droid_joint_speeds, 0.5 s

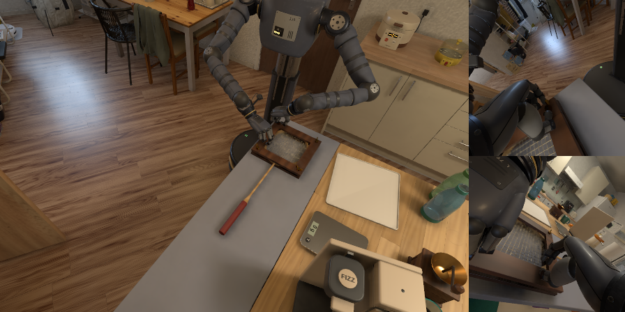R joints 54 12 -77 72 80 -30 -30, 545 139 53, 10 32 -94, 28 90 34, 14, tips 15 33 123, 24 62 125, 6 62 126, -10 40 66, -21 39 60. L joints 35 50 -58 109 84 -64 -55, 385 141 36, 0 1 -100, 14 99 1, 6, tips 18 -32 106, 18 -63 108, 7 -44 74, -10 -40 66, -21 -39 60. Torso joints 835. Base. Camera 1412 364 967, -59 -26 -76, -47 88 7

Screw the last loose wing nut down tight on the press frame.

[0.00, 0.00, 0.00, 0.00, -0.01, 0.00, 0.01, 0.60, 0.000, 0.000, 0.000, 0.000, 0.000, 0.000, 0.000, 0.000, 0.000, 0.000, 0.000, 0.000, 0.000, 0.000, 0.000, 0.38, -0.39, -0.27, -0.44, 0.27, -0.87, -1.29, 0.95, 0.000, 0.000, 0.000, 0.001, 0.003, 0.000, 0.000, 0.000, 0.000, 0.000, 0.000, 0.000, 0.000, 0.000, 0.000, -0.001, 0.000, 0.000, 0.000]
